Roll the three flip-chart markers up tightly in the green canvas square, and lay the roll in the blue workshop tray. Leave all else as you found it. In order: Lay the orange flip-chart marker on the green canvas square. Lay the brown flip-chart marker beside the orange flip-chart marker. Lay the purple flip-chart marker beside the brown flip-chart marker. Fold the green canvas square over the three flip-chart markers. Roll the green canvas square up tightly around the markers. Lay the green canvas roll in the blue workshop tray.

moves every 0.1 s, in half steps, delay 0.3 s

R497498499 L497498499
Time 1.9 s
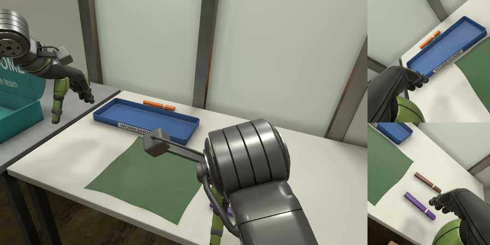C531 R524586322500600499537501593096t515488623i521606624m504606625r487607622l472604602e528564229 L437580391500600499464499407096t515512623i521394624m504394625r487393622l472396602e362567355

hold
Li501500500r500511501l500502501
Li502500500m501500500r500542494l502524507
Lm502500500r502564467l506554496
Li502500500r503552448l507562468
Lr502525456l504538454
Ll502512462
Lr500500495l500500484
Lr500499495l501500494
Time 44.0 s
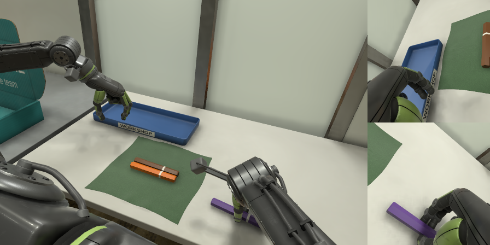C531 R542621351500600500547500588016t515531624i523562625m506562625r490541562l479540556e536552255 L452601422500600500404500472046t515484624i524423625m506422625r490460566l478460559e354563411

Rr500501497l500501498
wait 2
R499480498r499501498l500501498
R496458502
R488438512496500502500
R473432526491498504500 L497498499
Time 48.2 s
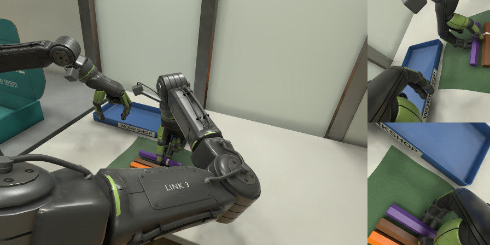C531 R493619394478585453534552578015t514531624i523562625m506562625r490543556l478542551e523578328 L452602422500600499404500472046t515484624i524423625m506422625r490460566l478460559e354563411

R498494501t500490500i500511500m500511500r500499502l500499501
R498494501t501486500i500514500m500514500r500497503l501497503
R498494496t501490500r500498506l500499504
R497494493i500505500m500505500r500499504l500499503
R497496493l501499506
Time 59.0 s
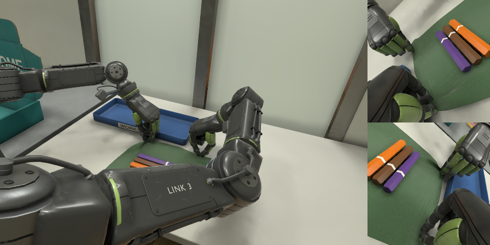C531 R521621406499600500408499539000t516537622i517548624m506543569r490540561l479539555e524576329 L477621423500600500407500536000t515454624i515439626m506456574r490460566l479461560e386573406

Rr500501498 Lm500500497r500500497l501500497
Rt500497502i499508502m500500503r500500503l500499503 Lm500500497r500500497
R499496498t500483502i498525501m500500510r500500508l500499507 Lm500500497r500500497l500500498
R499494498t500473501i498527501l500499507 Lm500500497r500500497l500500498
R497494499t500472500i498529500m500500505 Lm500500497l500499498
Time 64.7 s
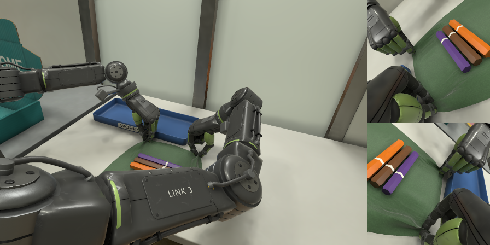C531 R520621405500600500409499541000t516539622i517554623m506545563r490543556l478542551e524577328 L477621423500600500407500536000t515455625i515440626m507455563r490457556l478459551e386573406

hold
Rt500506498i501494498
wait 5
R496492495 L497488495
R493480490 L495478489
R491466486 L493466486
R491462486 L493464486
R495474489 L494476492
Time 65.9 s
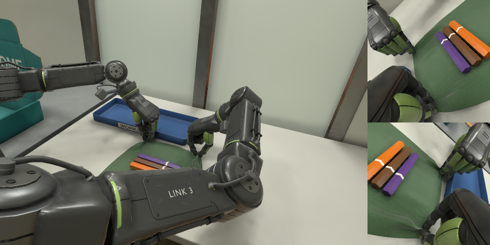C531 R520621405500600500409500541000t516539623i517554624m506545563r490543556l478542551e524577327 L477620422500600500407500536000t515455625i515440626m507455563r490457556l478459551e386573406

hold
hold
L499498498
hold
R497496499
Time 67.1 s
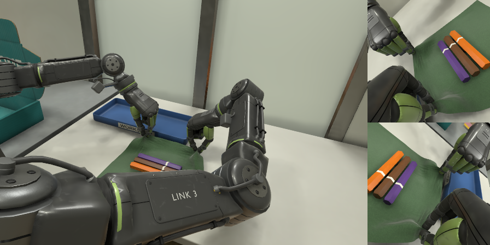C531 R519615403500600500409500541000t516539623i517554624m506545563r490543556l478542551e526576325 L476614420500600500407500536000t515455625i515440626m507455563r490457556l478459551e384571408

R486472467528500489500 L480472467528500489500
R485464454533500485500 L474466459533500486500
R483466455533500486500 L478468457532500487500
R484474461532500487500 L479476461532500487500
R485482463532500487500i501493498 L480484463532500487500e465492505
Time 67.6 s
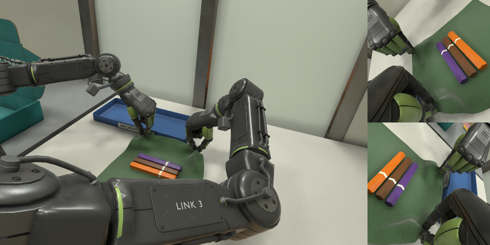C531 R518612400504599510409500541000t516539623i517554624m506545563r490543556l478542551e530578317 L474611417504599510407500536000t515455625i515440626m507455563r490457556l478459551e378571409

R484488461532500487500 L480490463531500485500
R481494460531500485500e509494416 L481494460532500487500
R482498462531500485500t500507498 L481498460532500487500
R485502463531500485500 L483502464532500487500
R483506464531500485500 L481508465532500487500
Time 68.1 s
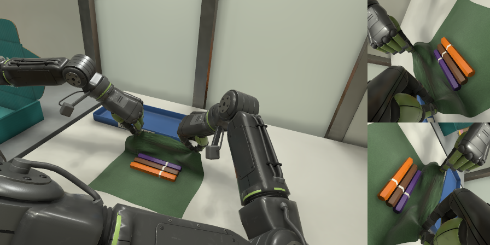C531 R515606390517590540409499541000t516539623i517554624m506545563r490543556l478542551e535581293 L470605407516590540407501536000t515454625i515440626m507455563r490457556l478459551e367569411

R483510464531500485500i501492497 L483510464532500487500
R482514462527500487500 L482514462528500489500
R482516462524500489500 L482516462524500491500
R482516466515500495500 L485516467514500493500
R485514472508500498500 L487514473507500497500
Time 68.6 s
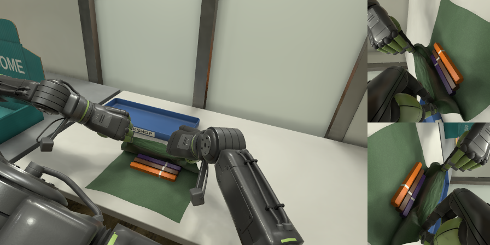C531 R511607381528572564409499541000t516539623i516554624m506545563r490543556l478542551e536576270 L466606398525572565407500536000t515454625i515440626m507455563r490457556l478459551e364577408

R491508485502500499500 L491508485
hold
hold
hold
hold
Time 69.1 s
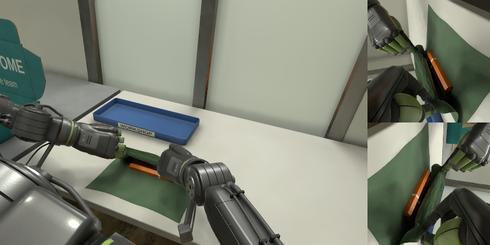C531 R507610373531562572409499541000t516539623i516554624m506545563r490543556l478542551e535568259 L463610390529562573407501536000t515454625i515440626m507455563r490457556l478459551e363584405

hold
L498500501
R498500501
hold
hold
hold
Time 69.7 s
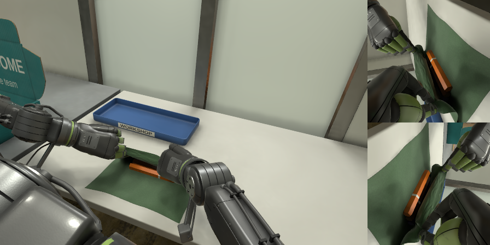C531 R507610373531562572409499541000t516539623i516554624m506545563r490543556l478542551e535568259 L463610390529562573407500536000t515454625i515440626m507455563r490457556l478459551e363584405

hold
R496496495t500505498i501495498r500500501 L494498496t501492497i502511496r500500501
R496496491t499493501i499507501m500500502r500499502l501498503 L492498493t500507500i500499498m500501504r500502503l500500503
R495496489t499481501i499520501m500499508r500499505l501498506 L493498490t500524501i500486500m500503506r500501505l501502507
R494498487t499477501i498524501m500499506r500498505l501498507 L492496488498500501500t500530500i500481500m500501506r500502505
R495496485493500503500t500482501r500499504 L488496488492500502500i499483500r500501504l500501503
R497496479484500508500i500508500m500500505l500499503 L484494485483500506500m500499506r500500502l500500502
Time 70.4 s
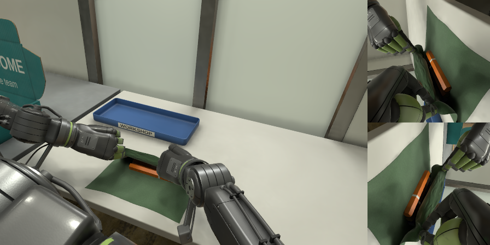C531 R507610372531562572409499541000t516537623i516556624m507545564r490543557l478541552e536568259 L462610389529562573407500536000t515457624i516440625m507456565r490458558l478459553e363585405

R499496474468500513500r500500502 L481494483468498513500i500498500r500500502l500500502
R497496470458500518500t500499500r500500502 L479496479458498518500t500501500r500500502e498470514
R490496469453502522500r500500502 L483498473451496519500r500500502
R484498466449502524500r500500502 L487500468449494518500r500500502
R481500465449504524500 L491502462449494518500
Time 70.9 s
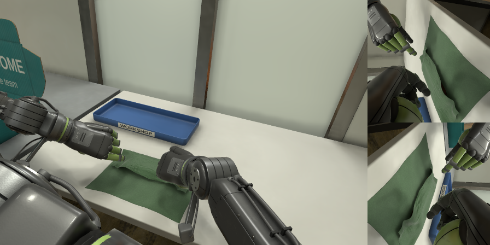C531 R507610366527576560409500541030t515515625i515578625m507543573r490541563l478539559e536563258 L459610385523576561406501535031t515485624i515421625m507456574r490459563l478461559e363583406

R477502465451504523500r500499501 L495504461449492518500r500501501
R476506463451504523500r500499501 L496506458447492518500
R479506466453504522500 L496506462450492517500
R485502478471502514500 L495504476471496509500
L496500491490498502500
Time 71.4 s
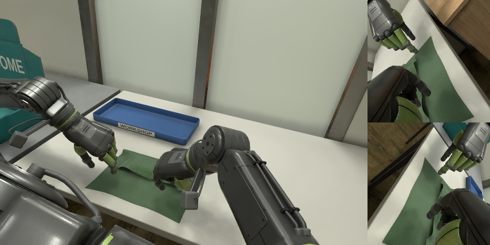C531 R502612355508598518410499544031t515515625i515578625m507544574r490541565l478539559e537569266 L456612374507598518404501529031t515485625i515422626m507456574r490460566l479461559e364580407

hold
hold
R498502501 L497502499
R500516504 L494516501501498502500
R501530506497498499500 L488530503
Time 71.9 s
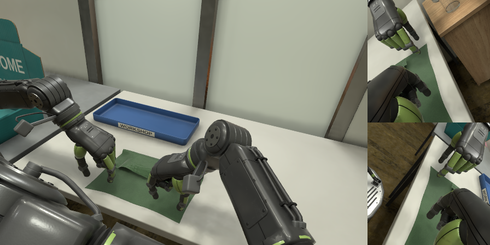C531 R499613350500600501411500546031t515515625i515578625m507544574r490540566l478539559e537573270 L455613369501600499403501526031t515485625i515422626m507456574r490460566l479461559e365582406

R500536504 L490536502502498499500
R499534503 L494534501
R499522498 L497522499
R499510498 L497510499
L497506499
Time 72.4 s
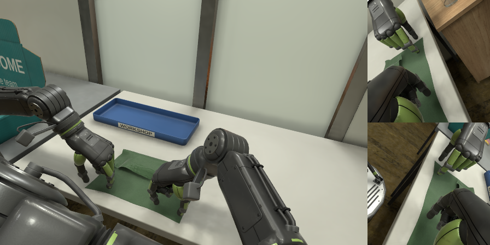C531 R499619352500600499411500545031t515515625i515578625m507544574r490540566l478539559e537576272 L454619369500600500403500524031t515485625i515422626m507456574r490460566l479461559e363585405

R499504498500500500500 L497504499
hold
R499502498
hold
Li500499500
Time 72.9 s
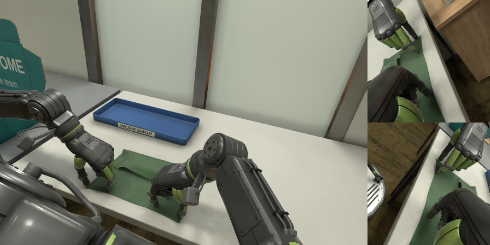C531 R499621352500600500411500545031t515515624i515578625m507544574r490540566l478539559e536577271 L454621369500600501403500524031t515485624i515422625m507456574r490460566l479461559e362586404

hold
Lt501499500
Rt501505500i500495500 Lt501495500i500505500
L497502499498498501500t500495500
R498502501t500505500 L500502500
Rt500504500i500495500 L500502500t500495500i500505500
R498502501501500502500t500504500i500495500 Lt500495500i500506500
Rt500504500i500495500
R497500499500500500500t500504500i500494500 L498502501t500495500i500506500
Rt500505500i500495500 Lt500495500i500506500
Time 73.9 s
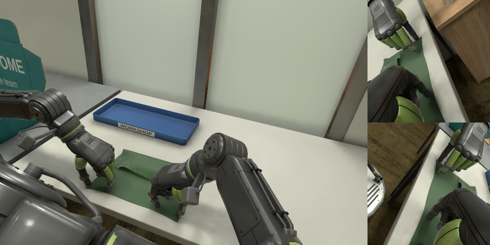C531 R499621352500600500411500545025t515519624i515574626m507544574r490540566l478539559e536577271 L454621369500600500403500524025t515481625i515425626m507456574r490460566l479461559e362586404

R496502500t500505500i500494500 L500502500t500495500i500506500
Rt500505500i500494500 Lt500494500i500507500
Rt500505500i500494500 Lt500494500i501508500
R496502502t500505500i500493500 L497504499t500494499i501508499
Rt501505500i501492500 Lt500495500i501510499
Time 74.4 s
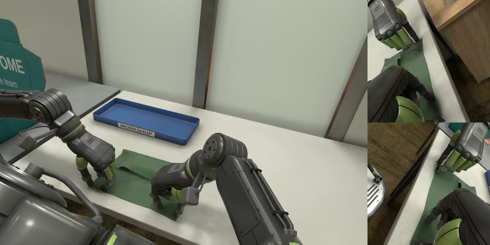C531 R499621352500600500411500545016t515524625i515567626m507544574r490540566l478539559e536577271 L455621369500600500403500524016t515475625i515431626m507456574r490460566l479461559e363586404

R498500501t500505500i501492500 L497504499499500503500t500495500i501505499
Rt500505500i501494499
R500502500t500505500i501496499 L496504502t500495500
R499502498t500505500 Lt500495500
R499502498t500506500i500497499 L496502500t500495500
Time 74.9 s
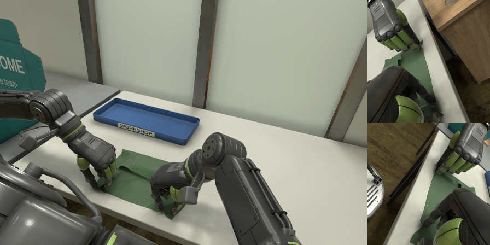C531 R498621352499600500411499545006t515531625i515561627m507544574r490540566l478539559e536577272 L455621369501600499403501523006t515467625i515435627m507456574r490460566l479461559e363587404

Rt500506500 Lt500495500
Rt500506500 Lt499495500
Rt500506500 Lt499494499
Rt500506500 Lt500494499
Rt500505500
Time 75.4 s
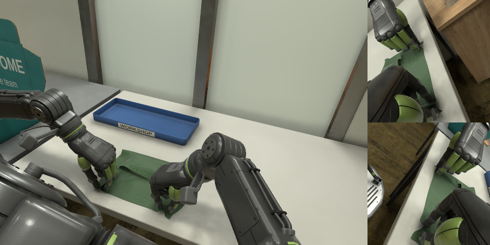C531 R498621352499600500411499545000t515539625i515560627m507544574r490540566l478539559e536577272 L455621369500600499403500523000t515460625i515435626m507456575r490460566l479461559e363586404

Rt500503499i501494498
Rt501506498i502488497m500500499r500500499 L497504499t501500500i500506499
Rt501510496i503484495m500500497r500500497l501501498 Lt500497498i501510497m500500498r500500499l500500499
Rt501512496i503482495 Lt501493497i502514496m500500497r500500497l500500497
Rm500500497r500500497l501501497 Lt501491496i503515495m500500497l501500497
Rm500500497r500500497 Li502513496m500500497r500500497
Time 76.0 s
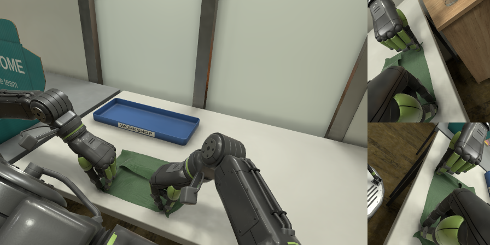C531 R498621352499600500411499545000t515546625i515560626m507544574r490540566l478539559e536577272 L455621369500600499403501523000t515454624i515435626m507456575r490460566l479461559e363587404

Ri502485495m500500497l500500498 Lm500500497r500500497l501499498
Rt502511496m500500497r500500497l500500498 Lm500500497l501499498
Rt502511496 Lm500500497r500500497l500500498
R500498500t502501499i501494497m500499500r500501500l501500500 Lm500500497r500500497l500500498
R500496500t502483502i500510500m500500502r500500502l501499502 Lm500500497l500500498
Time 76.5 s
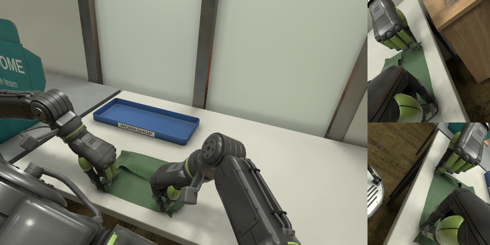C531 R498621352499600500411499545000t514547624i516556626m507544569r490540561l479540556e536577272 L455621369500600499403500523000t516453623i515438625m507456570r490460562l479460556e363587404

R500492500t502474500i499521499m500501504r500501505l501498503 Lm500500497r500499498l500499498
R499490498t501470500i499522500l500498503 Lm500500497l500499498
R499488498t500480498m500500502r500501503l500500502 Lm500500497r499499499
R501488497t500491499m500499503r500500502l500500501 Lm500499498r499499499l500499499
R501488497l500501501
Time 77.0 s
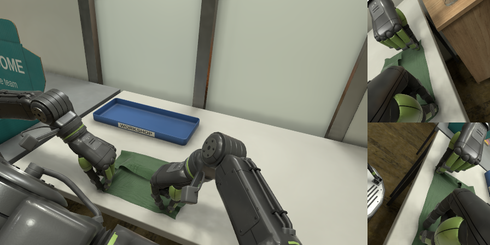C531 R499620352499600500411499545005t515534626i516564626m507544570r490540562l479539556e536577272 L455621369500600499403500524000t516453623i515439625m507456566r491460558l479460553e363587404

R501486497l500500501 Lr500499499
R501486497 Lr500499499
R502488499l500500501
R502488499 Lr500498499
R501488497
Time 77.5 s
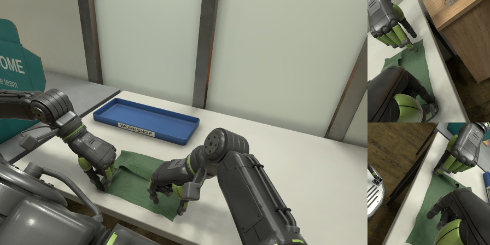C531 R499617352500600500411500545031t515515624i515578626m507544574r490541566l479539559e537575271 L455621369500600499403500523000t516453623i515439625m507455563r490459557l478458551e363587404

hold
hold
hold
R490502502500498500500
R479508508500496500500
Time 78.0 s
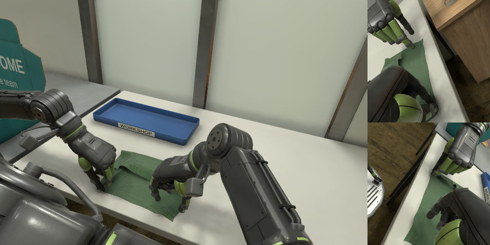C531 R500615351500600500411500545031t515515624i515578626m507544574r490541566l479539560e537574271 L455621369500600499403500523000t516453623i515439625m507455563r490457556l478458551e363587404

R477518508500496500500
R485528505
R494528501
R497516499
hold
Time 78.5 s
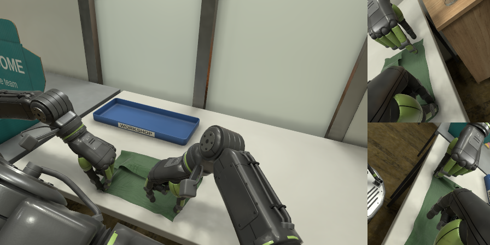C531 R497618353499600500410499543031t515515624i515578626m507544574r490541566l479539560e536577273 L455621369500600499403500523000t516453623i515439625m507455563r490457556l478458551e363587404

R497504499
hold
R499502498
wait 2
Rt500505501i500495500
R497500499
R498502501499498498500t500505500i500494500
R496502502t501506500i500494500
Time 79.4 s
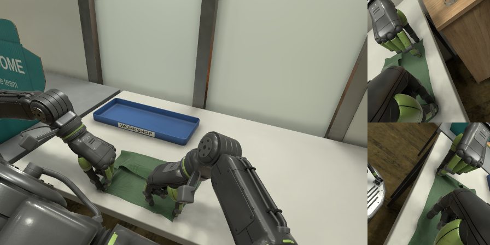C531 R497621353500600500410500543031t515515624i515578626m507544574r490541566l479539560e536578273 L455621369500600499403500523000t516453623i515439625m507455563r490457556l478458551e363587404

Ri500494500
Rt500505500i500494500
R497502499t500505500i500493500
Rt500506500i500493500
R497502499t500506500i501492500
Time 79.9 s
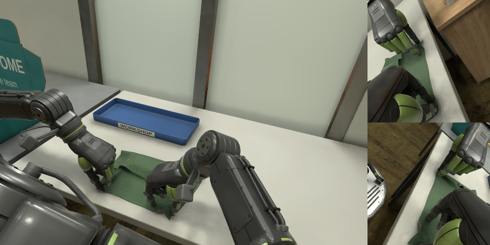C531 R496621353500600500409500542020t515522625i515571626m507544574r490541566l479539560e536579274 L455621369500600499403500523000t516453623i515439625m507455563r490457556l478458551e363587404

Rt500506499i501491499
R498502501t500505500i501490499
Rt500505500i501490499
Ri501491499
R501502497t500505500i502490499
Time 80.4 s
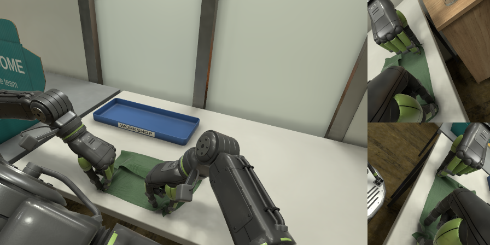C531 R496621353500600500409500542009t515530624i515564627m507544574r490541566l479539560e536579274 L455621369500600499403500523000t516453623i515439625m507455563r490457556l478458551e363587404

R499502498t500505499i502489498
Rt500505500i502488498
Rt500505500i501493498
hold
Rt500505500
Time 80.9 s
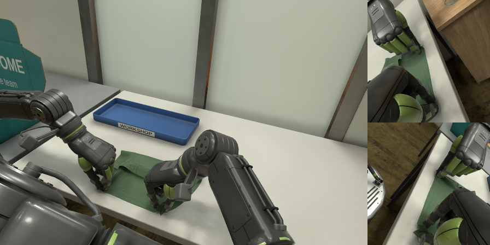C531 R495621353500600500409500542000t515536624i516559627m507544574r490541566l479539560e536579274 L455621369500600499403500523000t516453623i515439625m507455563r490457556l478458551e363587404

Rt500506500
Rt500506500
hold
Rt500503498i501490497
Rt500509497i502484496m500500498r500500498l500501498
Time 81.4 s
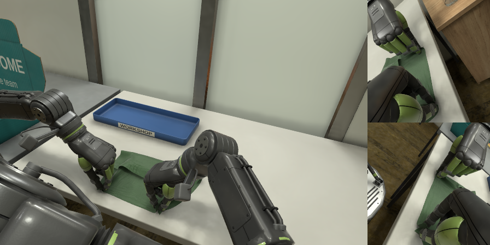C531 R495621353500600500409500542000t515543625i516559627m507544574r490541566l479539560e536579274 L455621369500600499403500524000t516453623i515439625m507455563r490457556l478458551e363587404

Rt501514495i503480494m500500497r500500497l501500497
Rm500500497l501501497
Rm500500497r499500497l501501497
Ri503481494m500500497r499500497
Rm500500497l500500498
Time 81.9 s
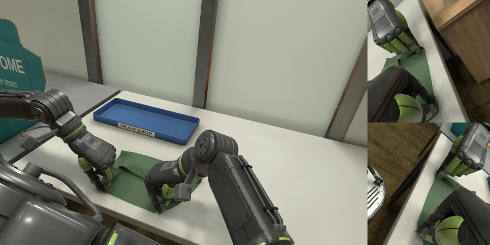C531 R495621353500600500409500542000t515543625i516557627m507544572r491541564l479539557e536579274 L455621369500600499403500524000t516453623i515439625m507455563r490457556l478458551e363587404

R500498500m500500497r500500497l500500498 L496500502
R502488504t501515495m500500497l500500498 L498488505
R503476507m500500497r500501497l500501498 L500476509
R503464512m500500497l500501498 L501462513
R503460512m500500497r500501498 L501458513
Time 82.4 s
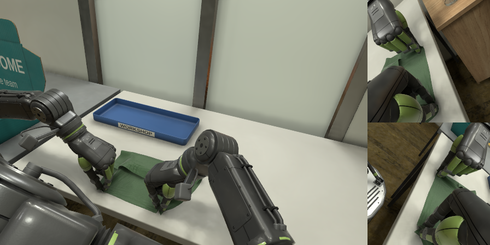C531 R495620353500600500409500542000t515542625i516557627m507544567r490541560l479540554e536579274 L455621369500600499403500524000t516453623i515439625m507455563r490457556l478458551e363587404

R502472508m500501498r500501498l500501499 L501472506
Rl500501499 L498490501
R499498498m500501499r500501499
hold
R498494501 L499494503
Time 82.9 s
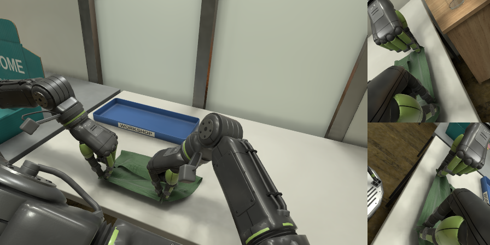C531 R497613356500600500409500542000t515542626i516557627m507544563r490542556l478542551e536578278 L456613371500600499403500524000t516453623i515439625m507455563r490457556l478458551e365582406

R503472516 L506472517
R508448532498500501500 L513448532
R512442541 L516444539498500501500
R514448544496500502500 L518448542496500500500
R517456545493500503500 L519456544494500501500
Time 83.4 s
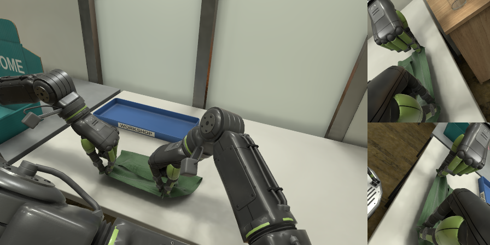C531 R497609358500600500409500542000t515542626i516557627m507545563r490542556l478542551e537579280 L457609374500600499403500523000t516453623i515439625m507455563r490457556l478458551e366581407

R517462545493500503500 L517462545492500502500
R515468542493500503500 L515468542492500502500
R513472538492500502500 L514472540492500502500
R513478538494500501500 L514478540494500501500
R515484542496500502500 L515482542496500502500
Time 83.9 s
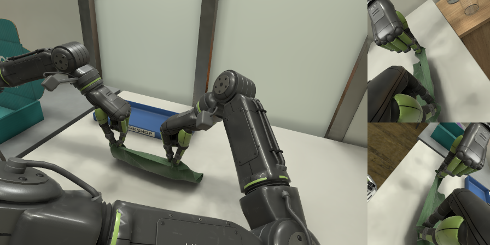C531 R502597371497600494409500542000t515542626i516556627m507545562r490542556l478542551e536578297 L463597386499600494403500523000t516453623i515439625m507455563r490457556l478458551e370573409

R516490543496500502500 L516490543496500502500
R517494545496500500500 L517496545496500500500
R518498547496500500500 L518498547496500500500
R516502548496500502500 L519502549496500500500
R518510547495500503500 L519510549494500501500
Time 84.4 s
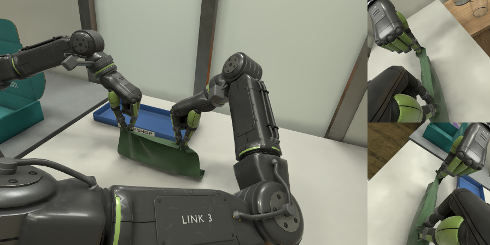C531 R507593382495599489409500542000t515542626i516556627m507545562r490542556l478542551e533575311 L467593398497599488403500524000t516453623i515439625m507455563r490457556l478458551e375570410

R518516547493500503500 L518518547493498503500
R518522547493500503500 L518522547493498503500
R517524545494500501500 L517524545492500502500
R514532540496500500500 L514532540
R511538532 L511540532
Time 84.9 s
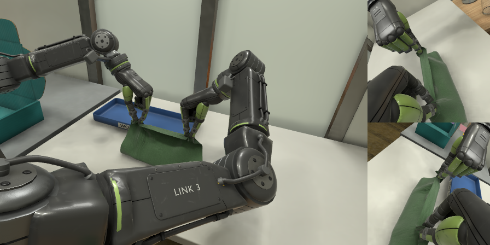C531 R512596395491598483409499542000t515542626i516556627m507545562r490542556l478542551e528571326 L473596411495598481403500523000t516453623i515439625m507455563r490457556l478458551e382569409

R506544522 L508544523
R504542514 L505542515
R501526506 L502526508
R498506501 L498508501
hold
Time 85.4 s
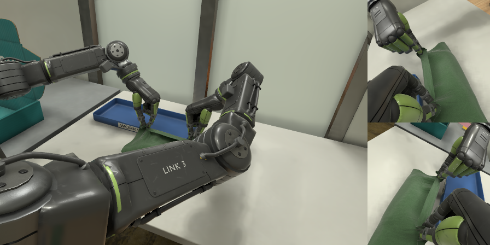C531 R516607404491597480409500542000t515542626i516556627m507545562r490542556l478542551e520568338 L476607420495597478403500524000t516453623i515439625m507455563r490457556l478458551e390570406

hold
hold
hold
hold
hold
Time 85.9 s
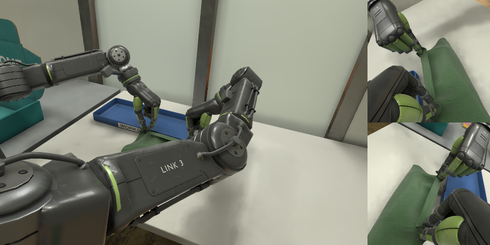C531 R516609405491598480409500542000t515542626i516556627m507545562r490542556l478542551e518568339 L477609421495598479403500523000t516453623i515439625m507455563r490457556l478458551e391571405

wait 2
R497498499t501512496i503485495m500500501l500499501 L498500501t500495498i502510497m499500501r500501501
R498502501t501501498i501496498m500499505r500500503l501498502 Lt500506500i501503499m499500502r500502503l501501503
R500502500t500487499i499509499m500499506r500498508l500499505 L499502503t499518501i500495500m500501506r500501505l501502507
R502500499t500485498i498518500m500498508r500498508l501499505 L497502504t499521501i499491500m500501506r500502506l500502505
R505496497t499484499i498518499m499499507r500499503 L491496504t499518501r500501504
R511490495t500491500i500509499r500500502l500500502 L483490506t499509500m500500502r500500502l500500502
R513480485507500497500t500497500i500501499m500500502r500500502l500500502 L477480502507500497500t500503500m500500502r500500502e468492513
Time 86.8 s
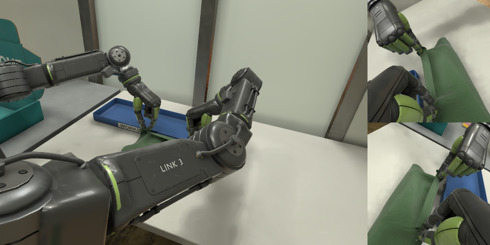C531 R517610406491598480409500542000t515538625i516555627m507544567r490542559l478540553e518568339 L477610422495598479403500523000t516459623i516439625m506455565r490458559l479459554e391571405

R511470477518500491500i500498500m500501501 L473470495517500494500m500500502r500500502
R508468470525500488500r500500502 L472468487526500494500m500500502r500500502l500500501
R502470471528500489500l500500501e543522427 L475472481530500493500m500500502r500500502
R498482481519500493500 L485482487519500493500m500500502
Rl500499501 Lm500500502r500501501l501501501
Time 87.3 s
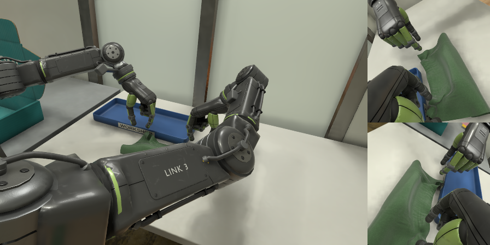C531 R520607404494599486409500542018t515524624i515570625m506543573r490540565l478540558e522569334 L473607423497599485403500523018t515476624i515430625m506456571r490459564l478460558e384570408

R498498501
R498498501500500500500 Lm500500501
Rl501500500
hold
hold
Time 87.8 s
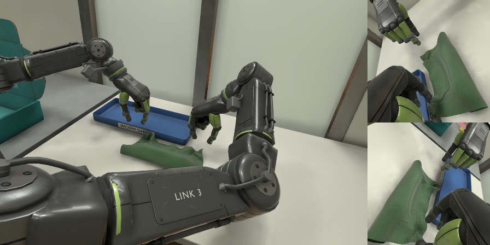C531 R521603400499600500409499542017t515524624i515569626m506544574r490540566l478539559e529572324 L470603421500600499403501523017t515476624i515430625m507456573r490460566l479461560e377570409

L496498497
L496498497
hold
hold
Rt500499500i500502500m500500501
Rt500492502i501511502m499501512
